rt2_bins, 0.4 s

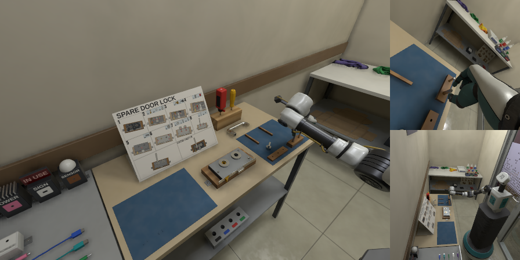R 410 -620 883, -1 0 -100, -25 -97 1, 10, tips 15 29 124, 15 64 125, 7 43 75, -10 40 66, -22 39 60. Base. Camera 320 224 1452, 52 -60 -61, -77 -64 -3

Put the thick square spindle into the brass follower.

0 128 128 119 128 128 128 230 128 128 128 128 128 128 128 128 128 128 128 128 128 128 128 128 128 128
